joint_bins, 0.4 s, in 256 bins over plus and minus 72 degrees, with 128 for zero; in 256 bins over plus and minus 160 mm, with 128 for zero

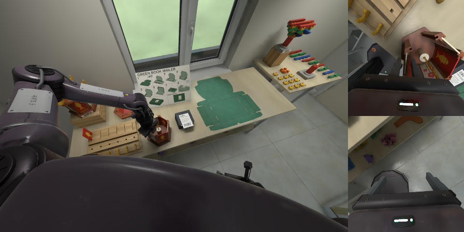R joints -60 5 10 133 -18 -52 18, 230 -260 140, 34 0 -94, 0 -100 0, 110. L joints 81 49 -121 108 -55 -16 35, 367 217 141, -1 -1 -100, 93 -35 -1, 26. Torso joints 834. Base. Camera 119 15 822, 51 11 -85, 22 -98 0

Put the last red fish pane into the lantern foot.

128 128 128 128 128 128 128 255 133 132 130 135 122 128 132 61 128 128 128 128
